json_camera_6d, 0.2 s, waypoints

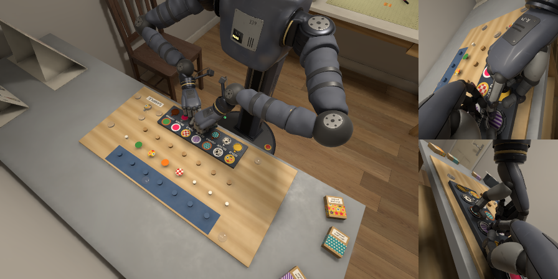R -51 -81 950, 7 80 59, 18 57 -80, 0, tips 33 78 94, 28 108 122, 5 41 64, -10 37 58, -22 37 55. L -21 -42 901, -1 54 84, 98 -15 11, 21, tips 17 -22 106, 17 -72 108, 6 -44 74, -10 -40 66, -21 -39 60. Base. Camera 1582, 1 -54 -84
{"right": {"position": [-0.051, -0.081, 0.950], "rotation": [0.980, -0.164, 0.110, 0.185, 0.571, -0.800], "gripper": 0.000, "thumb": [0.033, 0.078, 0.094], "index": [0.028, 0.108, 0.122], "middle": [0.005, 0.041, 0.064], "ring": [-0.010, 0.037, 0.058], "little": [-0.022, 0.037, 0.055]}, "left": {"position": [-0.021, -0.042, 0.901], "rotation": [-0.182, -0.825, 0.534, 0.983, -0.148, 0.106], "gripper": 0.021, "thumb": [0.017, -0.022, 0.106], "index": [0.017, -0.072, 0.108], "middle": [0.006, -0.044, 0.074], "ring": [-0.010, -0.040, 0.066], "little": [-0.021, -0.039, 0.060]}, "base": [0.000, 0.000, 0.000]}

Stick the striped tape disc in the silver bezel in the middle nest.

{"right": {"position": [-0.048, -0.087, 0.949], "rotation": [0.983, -0.147, 0.106, 0.173, 0.590, -0.789], "gripper": 0.000, "thumb": [0.033, 0.078, 0.094], "index": [0.028, 0.098, 0.124], "middle": [0.005, 0.040, 0.065], "ring": [-0.009, 0.037, 0.059], "little": [-0.021, 0.037, 0.055]}, "left": {"position": [-0.022, -0.048, 0.891], "rotation": [-0.182, -0.826, 0.534, 0.983, -0.149, 0.106], "gripper": 0.021, "thumb": [0.017, -0.022, 0.106], "index": [0.017, -0.072, 0.108], "middle": [0.006, -0.044, 0.074], "ring": [-0.010, -0.040, 0.066], "little": [-0.021, -0.039, 0.060]}, "base": [0.000, 0.000, 0.000]}
